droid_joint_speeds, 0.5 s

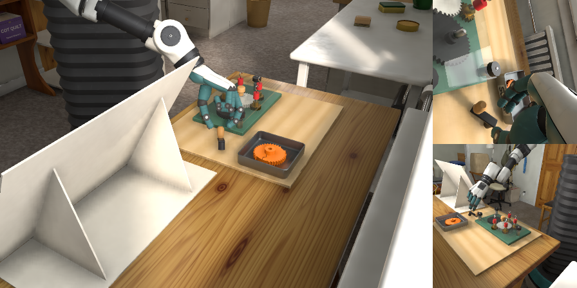R joints -20 50 82 22 -25 3, 341 -610 66, 3 -43 -90, 100 8 0, 29, tips 15 25 124, 24 69 125, 7 69 125, -10 40 66, -21 39 59. Torso joints 427. Base. Camera 305 -1421 550, 3 83 -56, 100 -3 1

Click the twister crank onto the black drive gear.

[0.28, -0.20, -0.39, 0.10, 0.08, -0.32, 0.70, 0.000, 0.000, 0.000, 0.000, 0.000, 0.000, 0.000, 0.000, 0.000, 0.000, 0.000, 0.000, 0.000, 0.000, 0.000, 0.000, 0.000, 0.000, 0.000]
